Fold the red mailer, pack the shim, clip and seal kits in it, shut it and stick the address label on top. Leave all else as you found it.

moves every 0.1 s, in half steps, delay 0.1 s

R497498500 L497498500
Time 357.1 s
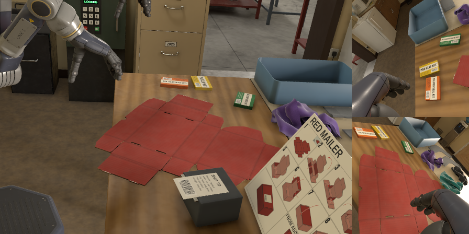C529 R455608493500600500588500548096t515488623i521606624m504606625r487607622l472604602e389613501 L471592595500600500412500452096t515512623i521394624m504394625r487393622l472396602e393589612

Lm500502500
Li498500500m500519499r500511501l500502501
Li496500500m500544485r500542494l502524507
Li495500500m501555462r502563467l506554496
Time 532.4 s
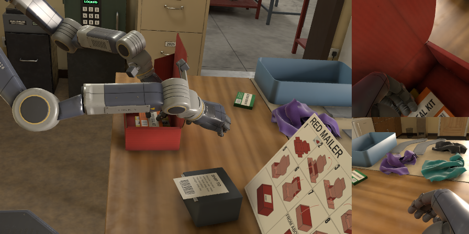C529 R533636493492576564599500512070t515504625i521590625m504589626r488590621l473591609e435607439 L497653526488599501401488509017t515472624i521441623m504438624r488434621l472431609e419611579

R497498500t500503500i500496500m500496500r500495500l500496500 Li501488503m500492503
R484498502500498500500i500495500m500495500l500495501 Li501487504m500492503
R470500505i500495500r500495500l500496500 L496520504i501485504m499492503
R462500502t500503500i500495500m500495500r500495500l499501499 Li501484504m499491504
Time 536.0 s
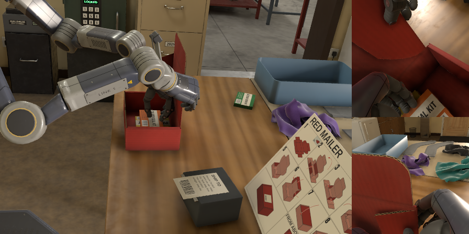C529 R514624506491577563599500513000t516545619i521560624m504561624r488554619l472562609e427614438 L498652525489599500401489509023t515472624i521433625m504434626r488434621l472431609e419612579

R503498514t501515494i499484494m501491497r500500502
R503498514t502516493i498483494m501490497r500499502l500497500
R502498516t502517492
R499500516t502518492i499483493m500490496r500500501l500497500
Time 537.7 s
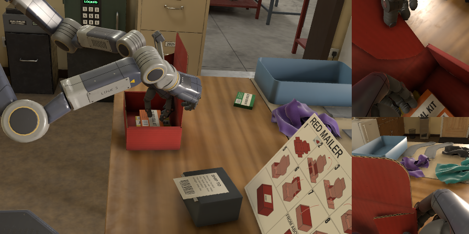C529 R516624507492577563599500513001t514541623i521557625m504557625r488549620l472555609e428613439 L498652526489599500401489509023t515472624i521434625m504434626r488434621l472431609e419612580

R496500513500496500500t500499500i499501500m501501500l500502500 L455480504499496504500i501477499m500487499r500488500
R493500502t500498500i500503500m501503500r500503500l500504500 L439456508494490497500i500482499m500492500
R490496487t500497500i500504500m500504500r500504500l500505500 L428438517490484490500i499501500r500497500
R491492478t500496500i500504500m500504500r500506500l500506500 L424438527486480489500i499510500
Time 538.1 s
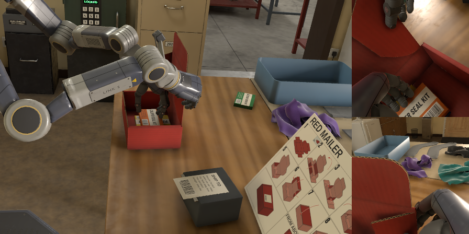C529 R516624508491577563599500515006t514538623i521559625m505560625r488550620l472556609e429613439 L490648527489599498401489505052t514483624i522411625m504422625r488422621l472420609e415615582

R496488469t501488500i500510499m499510499r500513501l500514500 L432448540479478491500i499511500e436536527
R500482459t502486500i500510499m500510499r500512501l500512500 L453470558473482494500i500507500
R503470456t501489501i500507500m500506500r500511501l501509500 L475492573467486496500i500503500
R507442476490500499500t500496501i500501501m500501501r499508501 L485500580463486498500
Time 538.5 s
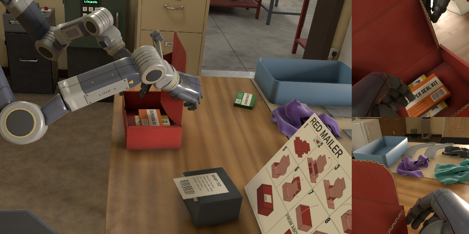C529 R515622502491577563599500515027t515528624i521569625m504570625r488562620l472569609e427613436 L477637534499598482400497492048t514484624i521421625m504422625r488422621l472420609e400624587

R506420500480500495500e545444485 L486502578463486498500
R503420520473502488500t500501500m500499500 L486504578463486498500
R499432530470502482500r500501500 L492506575466488498500
R495444540470502477500 L508510561472490498500
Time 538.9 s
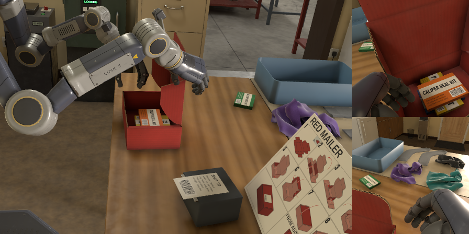C529 R517607499495585553599497514032t515523624i521570626m504571626r487570621l473572609e434604433 L475637550503590456402495482047t514484624i521422625m504422625r488422621l472420609e382631586

R494456544471504475500 L526516542479492499500
R490470554471504475500 L543520519
R489480564471506475500 L548518502
R486490572471508475500 L530510498
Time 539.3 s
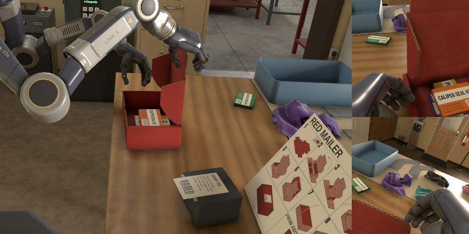C529 R517598508512594533597483514031t515524624i521570626m504570625r487570621l473572609e441597437 L480640559507582443403493478047t514484624i521422625m504422625r488422621l472420609e380631586

R483494578474508475500e528476552 L507502498
R479498580474508475500e527474559
R482498571475508477500e521476562
R490498543486504486500
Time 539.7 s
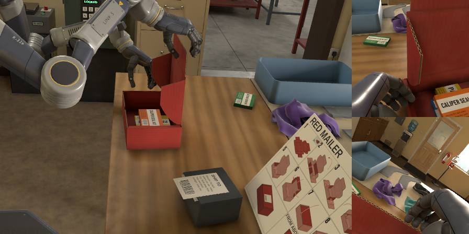C529 R514597524531594512594467513031t515524624i521570626m504570625r487570621l473572609e447592448 L484642559507582443403493478047t514484624i521422625m504422625r488422621l472420609e383630588

R496500513
hold
hold
hold
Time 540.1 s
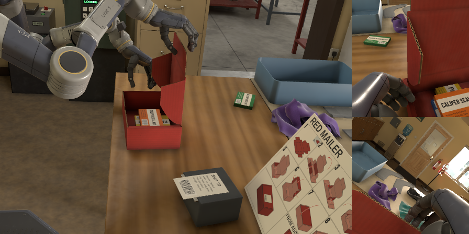C529 R514597530537593505592463514031t515524624i521570626m504570625r487570621l473572609e448590454 L484642559507582443403493478047t514484624i521422625m504422625r488422621l472420609e383630588

hold
R496498499 L497498500
hold
hold
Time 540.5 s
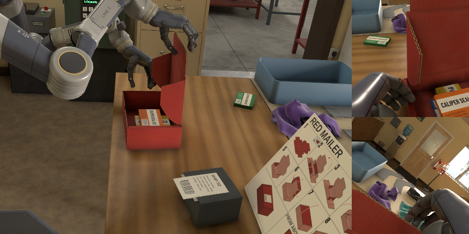C529 R513596530537593505592463514031t515524624i521570626m504570625r487570621l473572609e448590453 L484642559507582443403493478047t514484624i521422625m504422625r488422621l472420609e383630588

Ri500498500m500499500 L497500500
R493500504500498500500t500505500i500494500m500495500r500496500l500496500 L499506501500498500500
R489502509500496500500i500494500 L501514501500494500500
R492500506i500493500m500495500r500496500l500495500 L501516501
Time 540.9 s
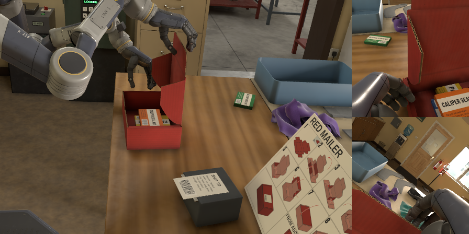C529 R513597530537593506592463515026t515526624i521566626m504568625r487568621l473571609e448590454 L484643559508582443403493477047t514484624i521422625m504422625r488422621l472420609e383630587

R496496502t500504500i500493500m500495500r500496500l500495500 L500512500
Rt500504500i500493500m500495500r500496500l500495500 L500510497
Ri500493499m500495500r500496500l500494500 L498512496
Rt500504500i500493499m500495500r500496500l500494500 L497516494
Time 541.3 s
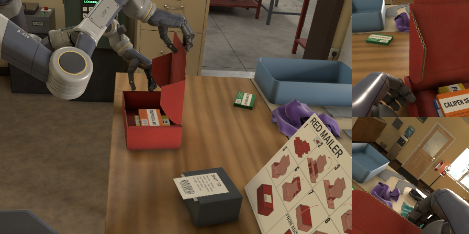C529 R512596531537593506592463515014t515531624i521558626m504561625r487563621l473564610e448590454 L485644559509582443403494475047t515484624i522424625m504422625r488422621l472420609e382630586

Rt500504500i500494500m500495500r500496500l500494500 L498518493
Rt500504500i500495500m500495500r500496500l500494500 L498520493i499498501
R499502499500498497500t500504500m500495500r500495500l500494500 Li498498501
R486504495501500487500t500501500m500495500r500495500 Li498497501
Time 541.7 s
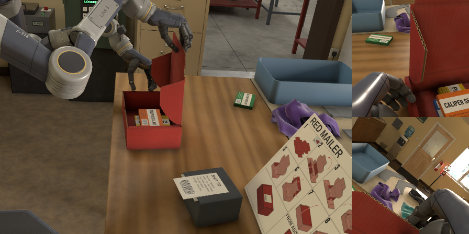C529 R512596531537593506591462515004t515535624i521552626m504555626r487558621l472557610e448590454 L485645559509581443403494475047t515485624i522424625m504422625r488422621l472420609e382630586

R472508492505500477500t501507498i500495498m500499499r500490500l500496499 Lt499498501
R464512491506500470500t502520492i499488495m500497497l501497499 Li498496500
R466516492506500467500t504532485i498483492m500494496l501497499 Li498495500
R470520494506502464500t504533483i498482491m500494496r502494497e468544472 Li497495500
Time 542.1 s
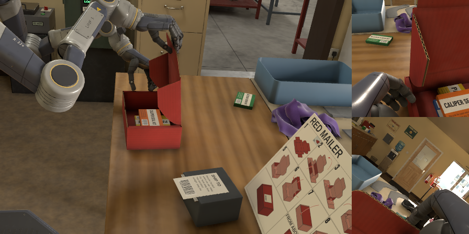C529 R506597530553584509583446515000t515537624i521550625m504552624r487551623l472555610e445597450 L485644559509581443403494475047t515484625i522424625m504422625r488422621l472420609e382630586

R473524494506502464500i497481491m500494497r502493497
R479528493506500464500i497481491l501496499
R484534493506502464500t504531485
R489538495508502466500i497480490r501492496
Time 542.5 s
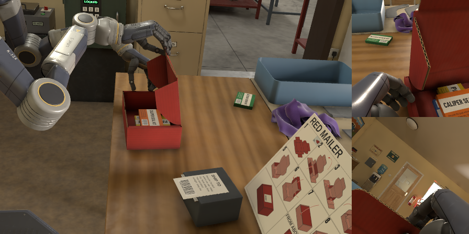C529 R500599529574566513565425512000t516539623i522550626m504552624r487551623l472555610e437606444 L485644559509581443403494476046t515483625i521423625m504422625r488422621l472420609e382630587

R493540496508502466500e464532485
R496542496508502466500e471524489
R498544496508500466500 Lt500500499
R500544497508500466500
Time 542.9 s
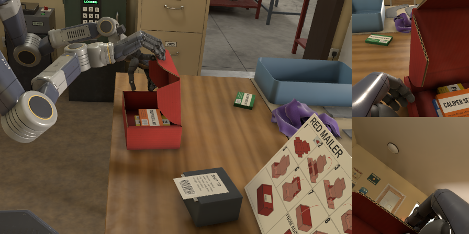C529 R498604528589543515542410508000t516539623i521550625m504551623r486551622l473552609e430613441 L485644559509581443403494476046t515483625i521423625m504422625r488422621l472420609e382630586

R503542497508502466500 Li499496500
R504540498506502464500
R506538500506500467500
R506528500504498482500
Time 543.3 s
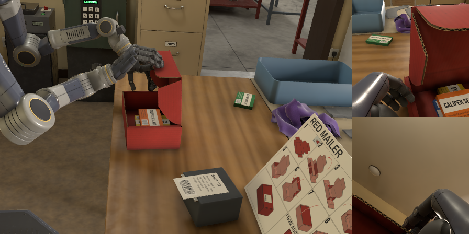C529 R498610528597516516515401503000t516538624i521550625m504551623r487550622l473551609e428615443 L485644559510581443403495475047t515484624i521423625m504422625r488422621l472420609e382630586

R506516500501500496500 Lt499500501
Li498495501
hold
R504508498499500507500t502524489i498485493m501496498r502495498
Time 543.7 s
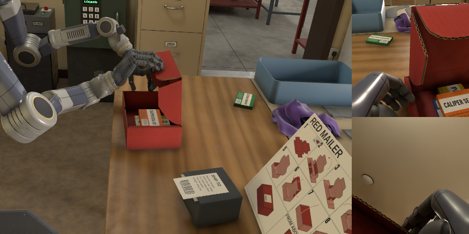C529 R498611528598509517508400502000t515538624i521550625m504551623r487550622l473551609e428615445 L485644559510581443403494475047t515484624i521423625m504422625r488422621l472420609e382630586

R493494499498500520500t500509497i499495498m500499499r501498499 L500522492
R480478498495500534500t500499500i500501500m500501500r500501500l500501500 L500524492i499495501
R470464496495500540500t500498500i500502500m499502500r499502500l500502500e482506475 L498526490i499494501
R470454496495500540500t500497499i500504500m500504500r499504500l500504500e490504485
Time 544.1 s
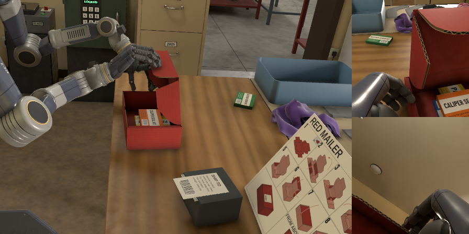C529 R495608528596525516524403504001t515536624i521552626m504552623r487551622l473552609e426616442 L485644559510581443403494475047t515485625i521424625m504422625r488422621l472420609e382630586

R479440496494500538500t500496500i500505500m500504500r500504500l500505500e503498500
R493430496494500538500t500489500i500515500m500513501r500518500l499512500e523486514 Lt500498500i499492500
R513430501494500538500t500483501i500520500m500519502r500519500l499520501e546468527
R534434505492500537500t500487501r501514499l499515501
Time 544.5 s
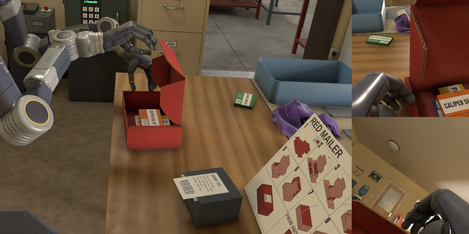C529 R491595528584552514551415508018t515529624i522562626m503561624r486563622l473561609e427615441 L485644559510581443403494475047t515485624i521423625m504422625r488422621l472420609e382630586

R551448507492500537500t500493500m501510501r501509499l500511500 Lt499499500
R562464510494500538500l500506499 Li498492501
R570484511494500538500
R572502511494500538500e542444529
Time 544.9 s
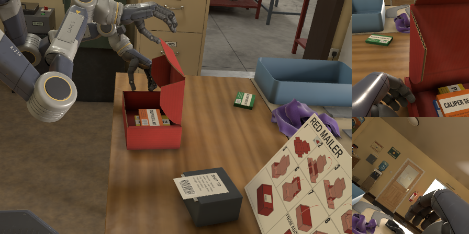C529 R501586530566574511573433513041t515519624i522575626m504575625r487576621l472576609e440604450 L485644559510581443403494475047t515485624i521424625m504422625r488422621l472420609e382630586

R564524508494500538500
R552538506495500534500 Lt499498500
R531532502499500521500 Li499491500
R511514497 Li499490500
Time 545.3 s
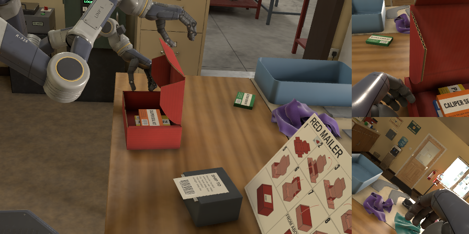C529 R513591532544589507588455515041t515519624i522575626m504575625r487576621l472578609e447594456 L485644559510581443403495475047t515485624i521424625m504422625r488422621l472420609e382631586

hold
Lt499497501
hold
Li498490501
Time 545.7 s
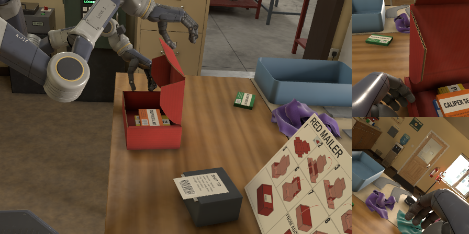C529 R513592532543590508588456515041t515519624i522575626m504575625r487576621l472578609e447594457 L485644559510581443403494475047t515484625i521422625m504422625r488422621l472420609e382631586

R504502498
R507504496
Lt497497499i499495500
Li500495500
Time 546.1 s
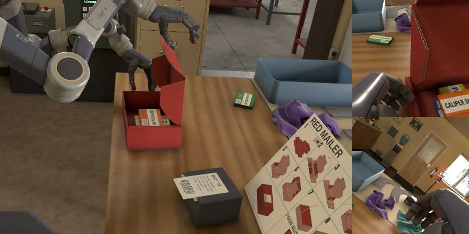C529 R514592532543590508588456515041t515519624i522575626m504575625r487576621l472578609e447594457 L485644560510581443403494475049t516485625i520419626m504422625r488422621l472420609e382631586

R501502499 Li500496500
Li500495500
R501502499499500501500 Lt498494500i501501500m500502500
R497514497499500504500 Lt499489499i500505500m500503500
R491530497497500509500 Lt499485498i500507499m500504499
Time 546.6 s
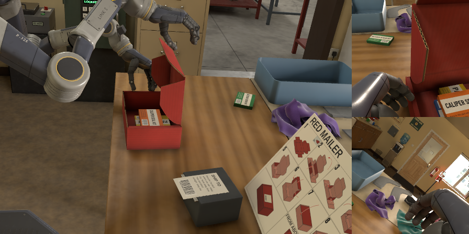C529 R514593532543590507589457515041t515519624i522575626m504575625r487576621l472578609e447594457 L485645560510581443403494475049t517485624i521420625m504423625r488422621l472420609e382631586

R480538495499500510500 L497524486t499486498
R466536492499500507500 Lt499488499i500506500m500501500
R459534488499500507500e486520486 Lt498497499m500499500
R456534491499500507500e487518485 Lt498501500m500498500
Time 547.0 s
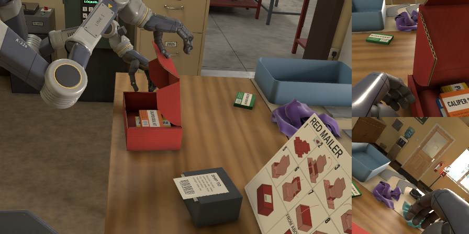C529 R508601531537593506591462516040t515520624i522575626m504575625r487576621l472578609e445598456 L485646560510581443403494475037t517477624i521424625m504426625r488422621l472420609e382631586

R460536492499500510500t499497501 L495518487t498502500i499500500m500498500
R463536492499500510500 Lt498503501
R464540491497500511500t500495501 Lt498504501i499499500
R466544489497500511500t500495501 Lt498505501
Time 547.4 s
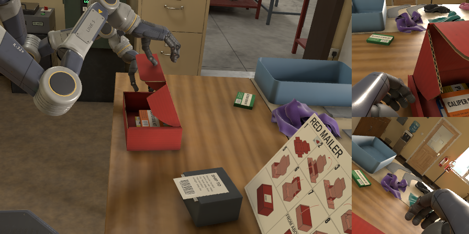C529 R499607529531595506593468516039t515520624i522575626m504575625r487576621l472578609e442602454 L485646560510581443403494474038t517477623i521424625m504424625r488422621l472420609e381631586

R469548492497500511500 Lm500499500
R472548492497500511500 Lt498506501
R474548492 Li500499501
R477550492499500504500t500504500
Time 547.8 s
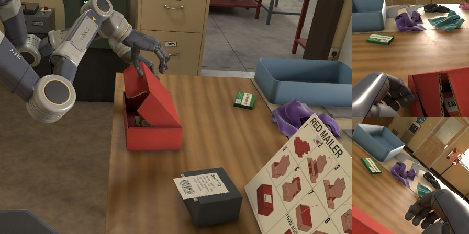C529 R491616528523597504596477517047t515513625i522575626m504575625r487576621l472578609e438607453 L485646560510581443403494475038t517477623i521424625m504423625r488422621l472420609e382631586

R481550493t500506500 Lt498506501
R486550492t500509499e476524485
R486550495500500497500t502509499e474524484 Lt499504500i499498500
R489548497501502493500t503510499e470526488 Lt500502500
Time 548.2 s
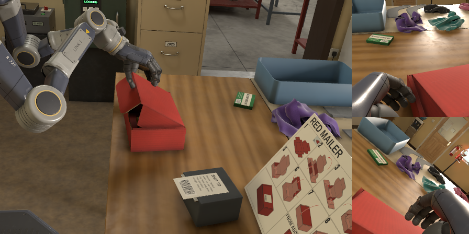C529 R487626527521598504596478517047t512512625i522575626m504575625r487576621l472578609e433612450 L485646559511581443403495474044t515482624i522424625m504423625r488422621l472420609e381631586

R487546499503502486500t505510499 Li498498500
R487542499504500479500t506511499 Li498498501
R487538499504500473500t507512499
R487534499505500472500t508512499 Li498498501
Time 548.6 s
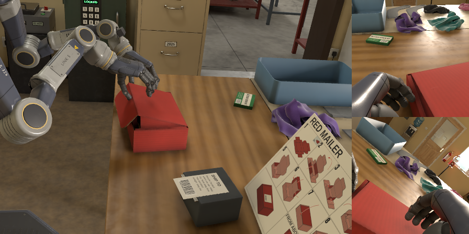C529 R484635526532595505593468516044t511516624i522575626m504575625r487576621l472578609e425619447 L485646559511581443403495474046t515484624i522423625m504423625r488422621l472420609e381631585

R492524500505500480500 Li498498501
Rt506508499 Li498497501
R503502500501500496500
R504502501
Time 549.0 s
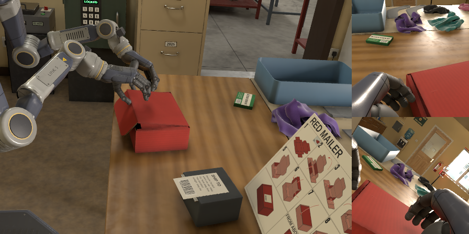C529 R482638526542590507589457515039t517521624i522575626m504575625r487576621l472578609e416624444 L485646559511581443403495475046t515484624i521423625m504423625r488422621l472420609e381631585

Rt502505500
Rt501504500
Rt501503500 Li498497500
Rt500502500
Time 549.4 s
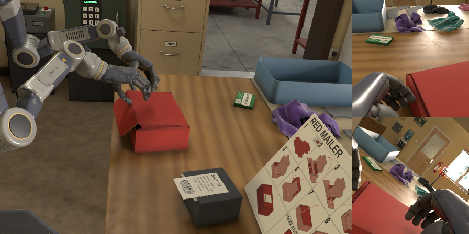C529 R482638526543590508589457515038t518521624i522575626m504575625r487576621l472578609e416624444 L485646559511581443403495475046t515484624i521423625m504423625r488422621l472420609e381631585

Li498496500
R504498493500498494500t499502500
R502484477502490483500t499502500
R501468467504486479500t498501500e462502450 Li497496501
